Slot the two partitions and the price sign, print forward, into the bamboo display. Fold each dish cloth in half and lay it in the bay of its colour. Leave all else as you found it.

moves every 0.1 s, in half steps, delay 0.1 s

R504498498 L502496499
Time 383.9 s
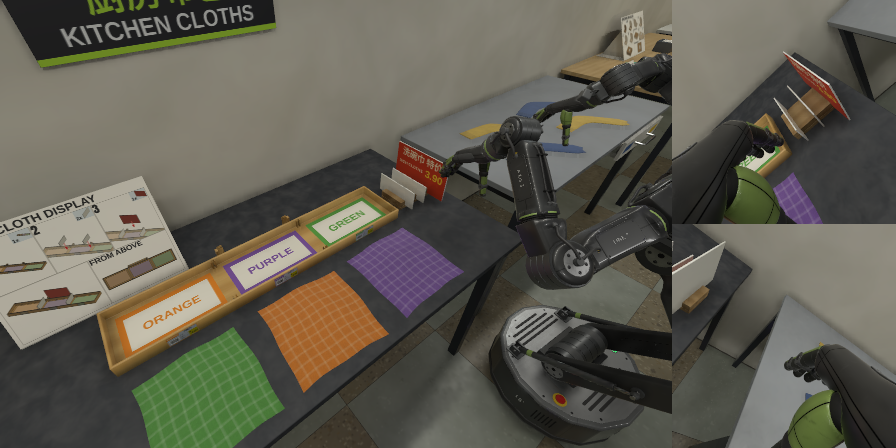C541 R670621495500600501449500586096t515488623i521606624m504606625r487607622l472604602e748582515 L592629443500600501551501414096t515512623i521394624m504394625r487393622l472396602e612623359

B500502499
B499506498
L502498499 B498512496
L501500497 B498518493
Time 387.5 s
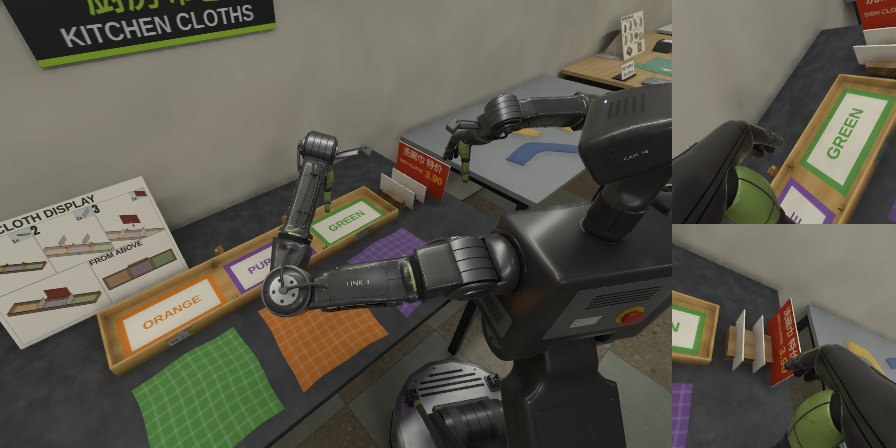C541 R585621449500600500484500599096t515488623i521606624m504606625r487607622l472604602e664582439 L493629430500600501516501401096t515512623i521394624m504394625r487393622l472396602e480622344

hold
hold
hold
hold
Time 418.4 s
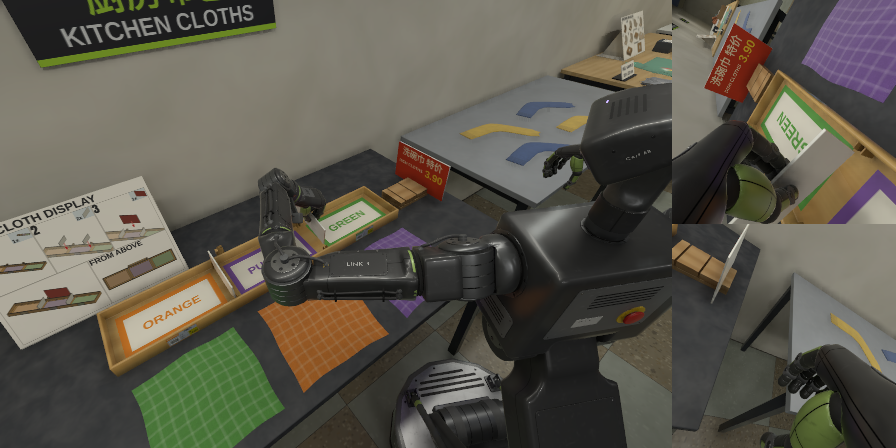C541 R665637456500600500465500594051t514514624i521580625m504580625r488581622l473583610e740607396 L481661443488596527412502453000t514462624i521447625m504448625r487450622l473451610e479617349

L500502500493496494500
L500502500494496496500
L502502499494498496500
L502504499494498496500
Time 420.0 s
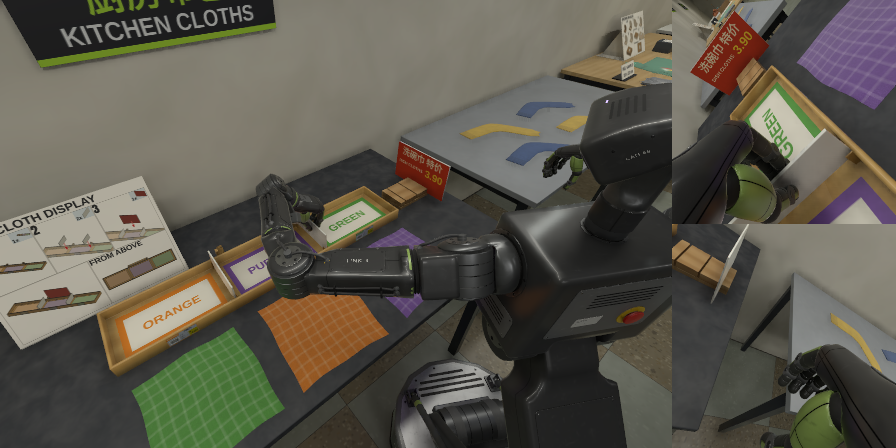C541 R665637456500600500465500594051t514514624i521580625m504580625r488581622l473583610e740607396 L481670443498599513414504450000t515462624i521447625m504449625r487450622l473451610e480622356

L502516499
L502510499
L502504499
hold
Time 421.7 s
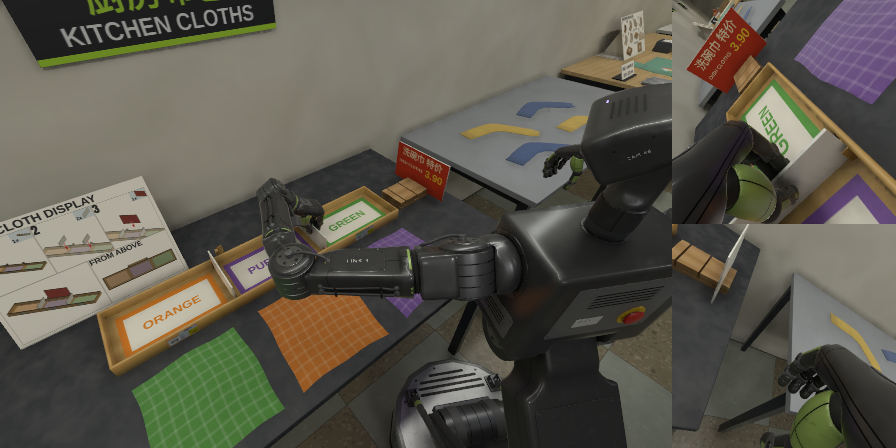C541 R665637456500600500465500594051t514514624i521580625m504580625r488581622l473583610e740607396 L481673443497599513414504450000t515463624i521447625m504449625r487450622l473451610e481623357

Lt500504500i500496500m500495500r500495500l500495500
Lt500511500i500488500m500486500r500487500l499484501
Lt500513500i500486500m500485500r500482500l500480500
Lt500508500m500489500r500487500l500485499
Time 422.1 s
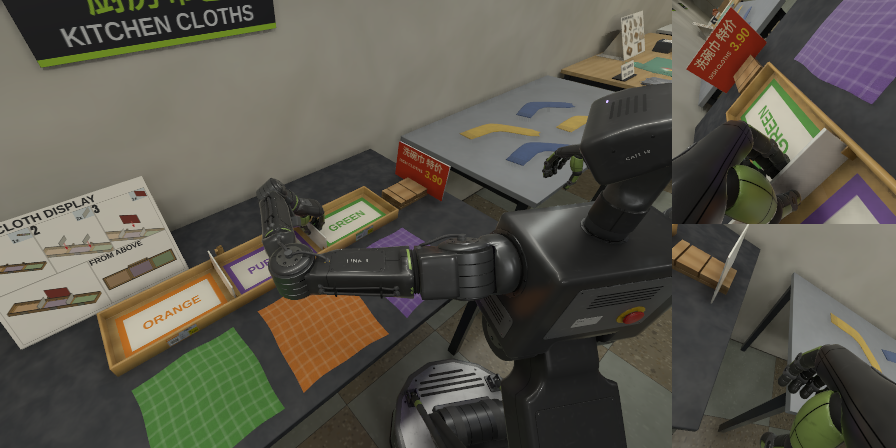C541 R665637456500600500465500594051t514514624i521580625m504580625r488581622l473583610e740607396 L481673443497599513414504450016t515470624i521439625m504439625r487441622l472440610e481623357

Ll501492499
hold
Ll500499500
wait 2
L502486499
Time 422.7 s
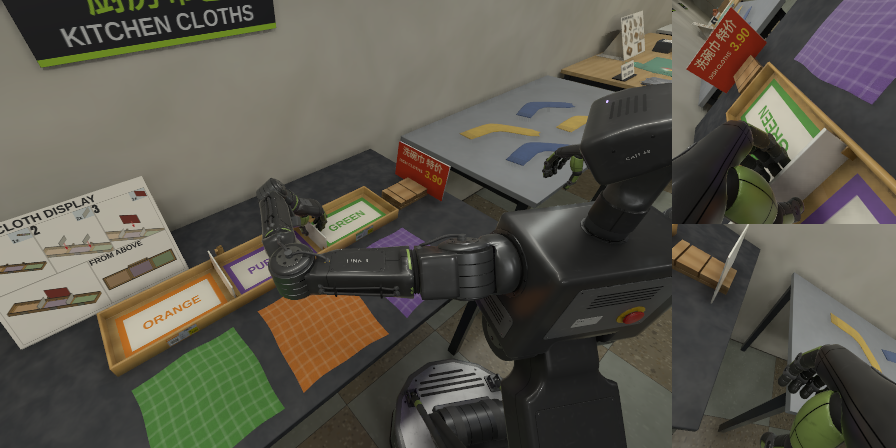C541 R665637456500600500465500594051t514514624i521580625m504580625r488581622l473583610e740607396 L481673443498599513414504450030t515476624i521431625m504431625r487431622l473429609e481623357

L502470499
L507450501
L515434508
L539438526502498504500
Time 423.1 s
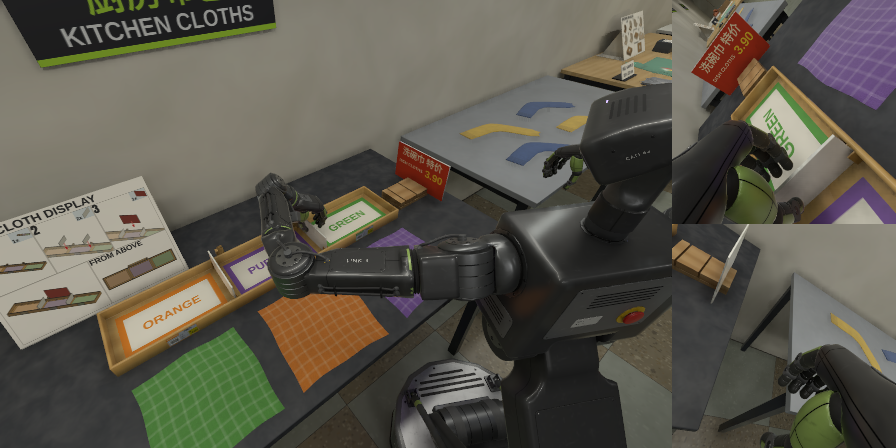C541 R665637456500600500465500594051t514514624i521580625m504580625r488581622l473583610e740607396 L482668443498599513414504450030t515476624i521431625m504431625r487431622l472429609e480621357

L568458548503498503500
L585472560504498505500
L590476562504496505500
L590476562504496505500
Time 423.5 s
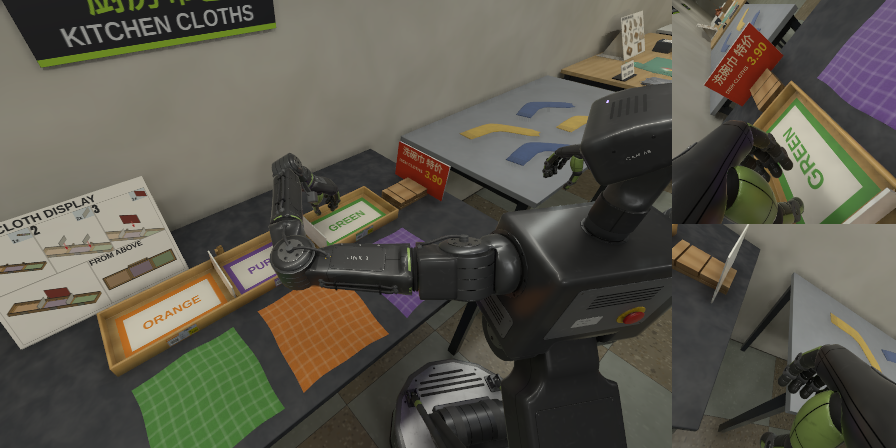C541 R665637456500600500465500594051t514514624i521580625m504580625r488581622l473583610e740607396 L494658452495599515414503449030t515476624i521431625m504431625r487431622l472429609e481622363

L590478562506496504500e516502559
L589476562506496504500
L588476561506496504500
L590476560503496503500
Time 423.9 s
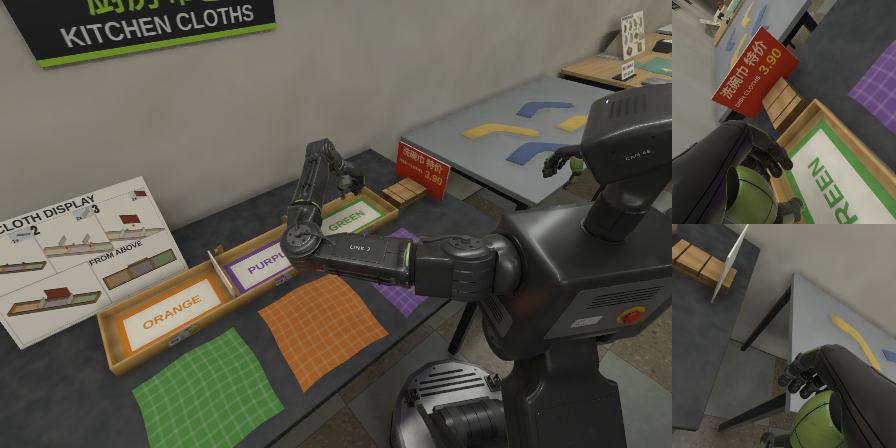C541 R665637456500600500465500594051t514514624i521580625m504580625r488581622l473583610e740607397 L513653466491598518416502446030t515476624i521431625m504431625r487431622l472429609e485623376

L590476560504496505500
L588476561506496504500
L588476561506496504500
L588478561506498504500e553486572
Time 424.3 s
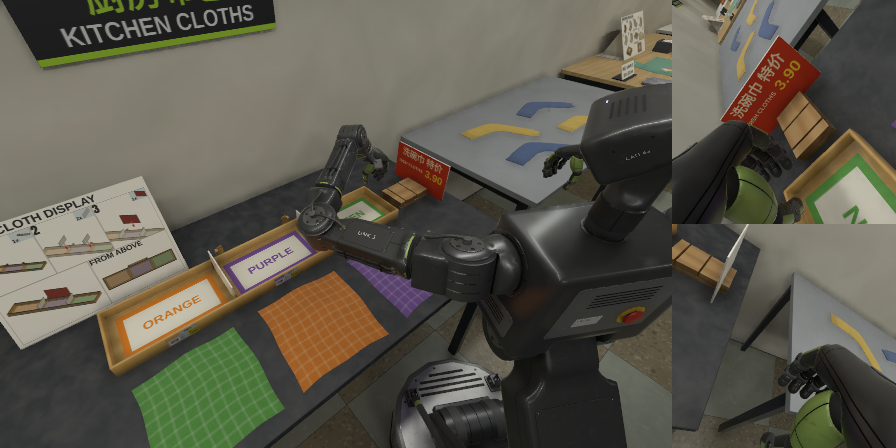C541 R665637456500600500465500594051t514514624i521580625m504580625r488581622l473583610e740607397 L533648480488597520417501444030t515476624i521431625m504431625r487431622l472429609e493623391

L588478561506498504500e557478571
L588476561506496504500
L590476560504496505500
L590474560504496505500
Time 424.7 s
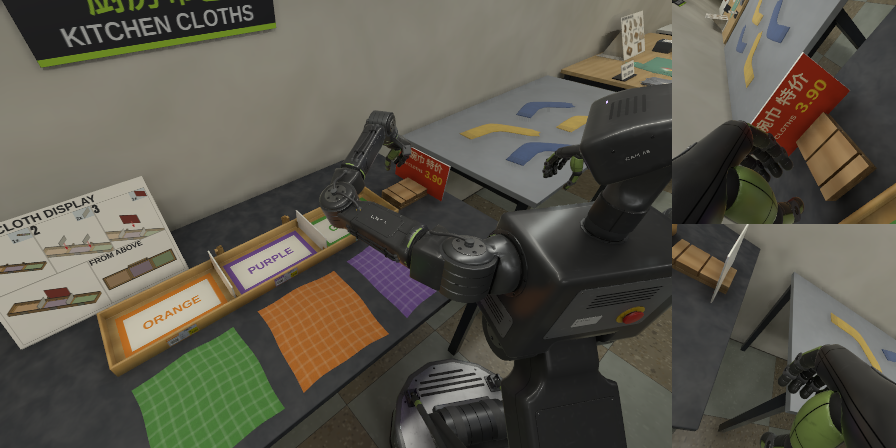C541 R666637456500600500465500594051t514514624i521580625m504580625r488581622l473583610e740607396 L551644494484596523419501442030t515476624i521431625m504431625r487431622l472429609e506619407

L588478561506496504500
L585478560506496504500
L584478558506496504500
L569490545
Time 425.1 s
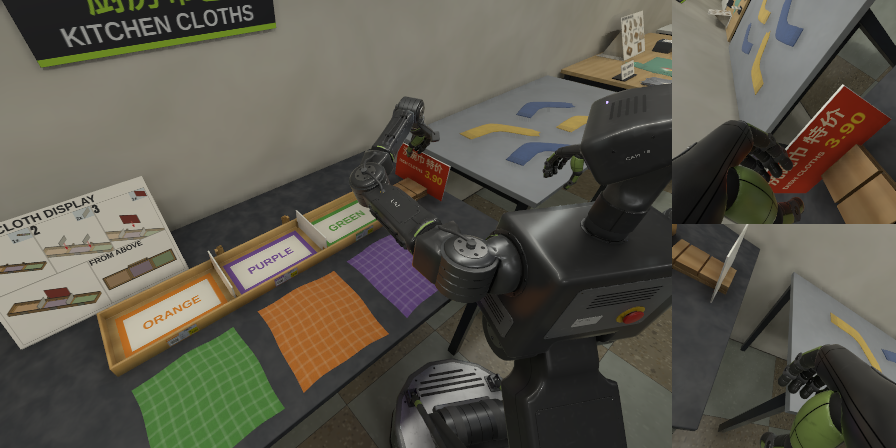C541 R666637456500600500465500594051t514514624i521580625m504580625r488581622l473583610e740607396 L571639508481595525420500439030t515476624i521431625m504431625r487431622l472429609e525614420

L541512527
L517518512503500501500
hold
hold
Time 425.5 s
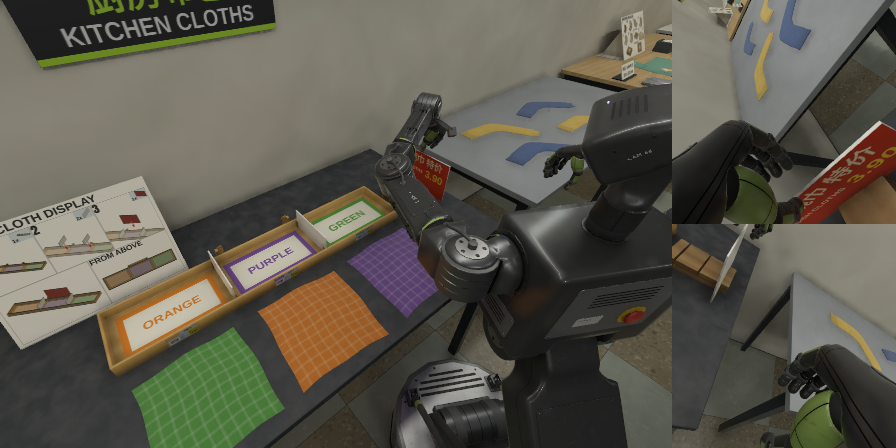C541 R666637456500600500465500594051t514514624i521580625m504580625r488581622l473583610e740607397 L582640515479594527421499439030t515476624i521431625m504431625r487431622l472429609e538612424

hold
L499498498
hold
L499500498
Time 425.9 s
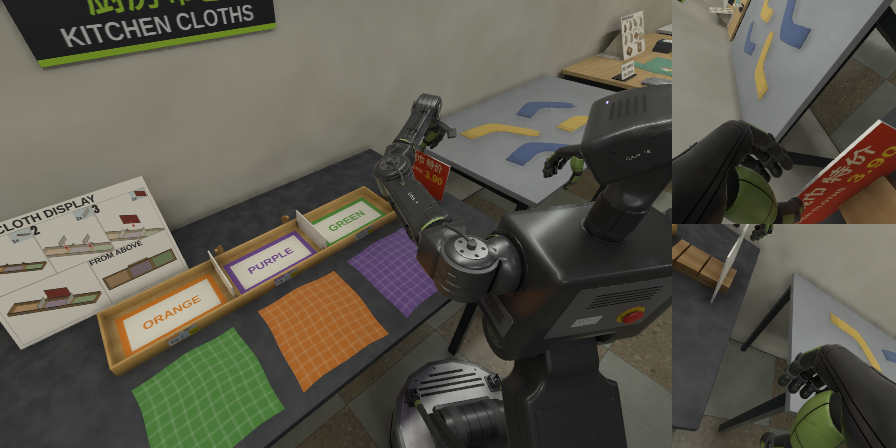C541 R666637456500600500465500594051t514514624i521580625m504580625r488581622l473583610e740607396 L581640515479594527421500439030t515476624i521431625m504431625r487431622l472429609e538612424

L498512496
L498524496
L498536496
L498542496
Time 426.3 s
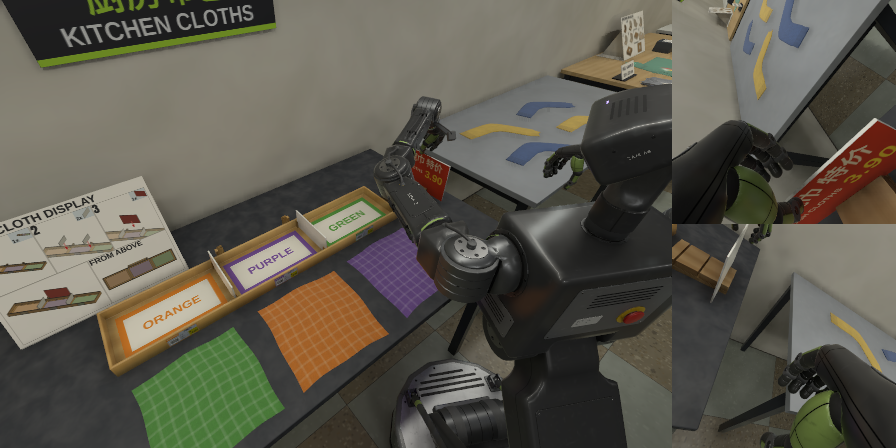C541 R666637456500600500465500594051t514514624i521580625m504580625r488581622l473583610e740607396 L582643515479594527421500439030t515476624i521431625m504431625r487431622l472429609e537614424

L498538496e494514496
L498528496e497510497
L497514497
hold
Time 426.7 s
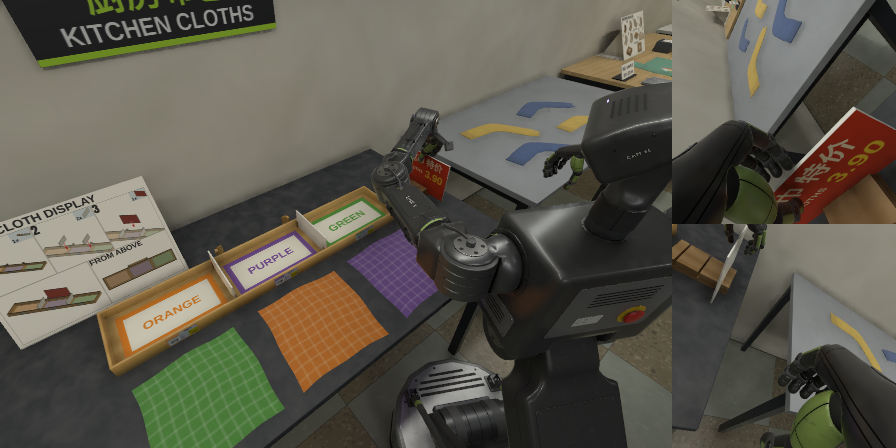C541 R666637456500600500465500594051t514514624i521580625m504580625r488581622l473583610e740606396 L582651515479594527421500439030t515476624i521431625m504431625r487431622l472429609e536618424

hold
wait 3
L496496495
hold
hold
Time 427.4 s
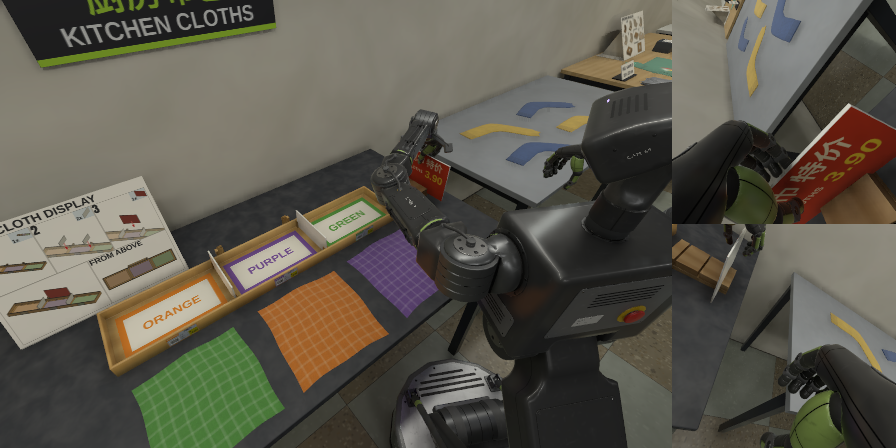C541 R666637456500600500465500594051t514514624i521580625m504580625r488581622l473583610e740606396 L581652515479594527421500439030t515476624i521431625m504431625r487431622l472429609e536618424

hold
Lt500495500i500504500m500505500r500506500l500505500
hold
Lt500495500i500504500m500505500r500506500l500505500
Lt500496500i500504500m500505500r500506500l500505500
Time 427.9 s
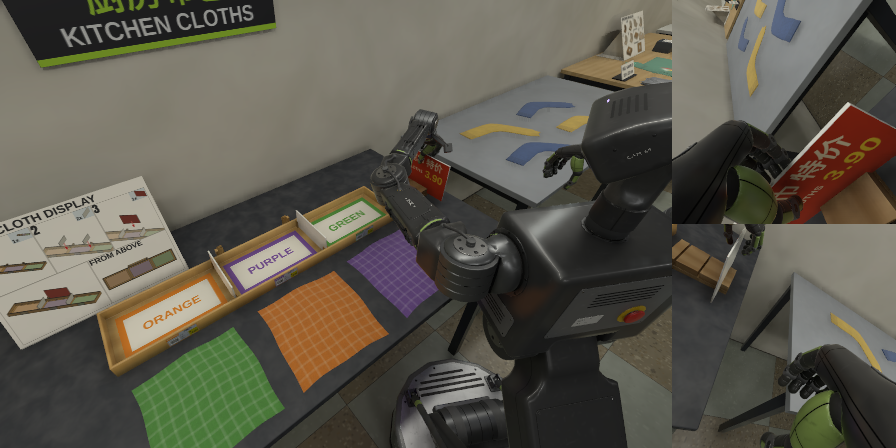C541 R666637456500600500465500594051t514514624i521580625m504580625r488581622l473583610e740606396 L581652515479594527421500439023t515472624i521434625m504435625r487435622l472432609e535618423

Lt500496500i500504500m500505500r500506500l500505500
Lt500496500i500504500m500505500r500506500l500505500
Lt500496500i500504500m500505500r500506500l500506500
Lt500496500i500504500m500505500r500506500l500505500
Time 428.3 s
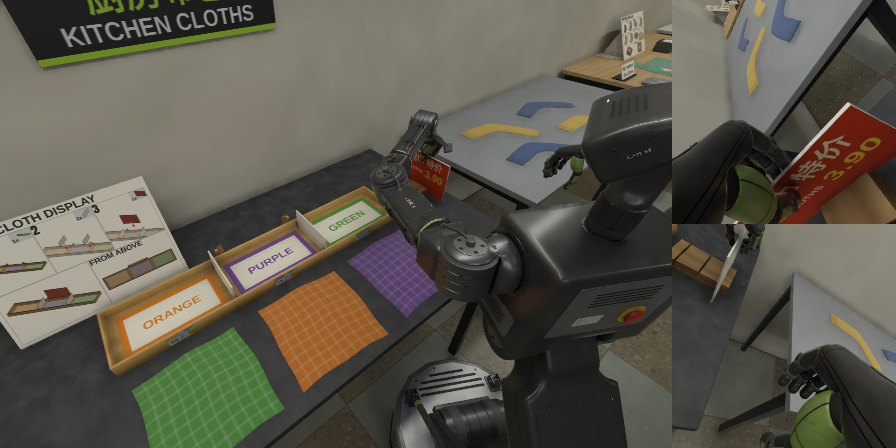C541 R666637456500600500465500594051t514514624i521580625m504580625r488581622l473583610e740606396 L581652515479594527421500439013t515468624i521439625m504441625r487443622l472438609e535618423

Lt500496500i500505500m500505500l500506500
Lt500496500i500505500m500505500r500503499l500505500
Lt500501500i500505500m500504500
Lt500501500i500505500
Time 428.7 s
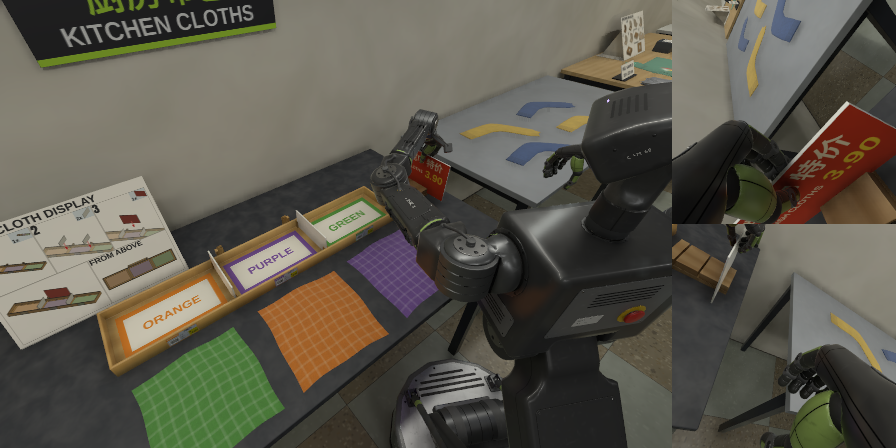C541 R666637456500600500465500594051t514514624i521580625m504580625r488581622l473583610e740606396 L581652515479594527421500439003t515464625i521444625m504447626r487447622l472445609e535618423

Lt500494498i500501499m500501499l501503500
Lt501485496i500504498m500502499
Lt502479493i499506497m501504498r501502499
Li499508497m501505497r501503499
